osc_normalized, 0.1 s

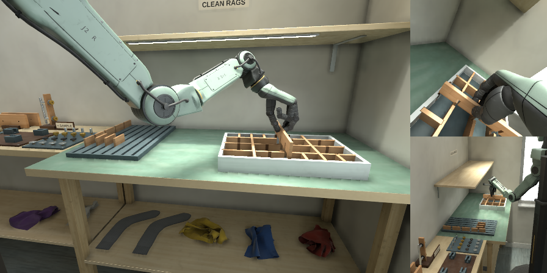R 778 126 109, 9 -5 -100, 85 -51 10, 3, tips 19 44 148, 31 66 150, 7 67 150, -13 45 71. Base. Camera 255 -464 295, 35 89 -28, 93 -37 -2

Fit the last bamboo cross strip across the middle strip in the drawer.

[0.002, -0.003, -0.010, -0.005, 0.002, -0.008, 1.00, 0.000, 0.000, 0.000, 0.000, 0.000, 0.000, 0.000, 0.000, 0.000, 0.000, 0.000, 0.000, 0.000, 0.000, 0.000]
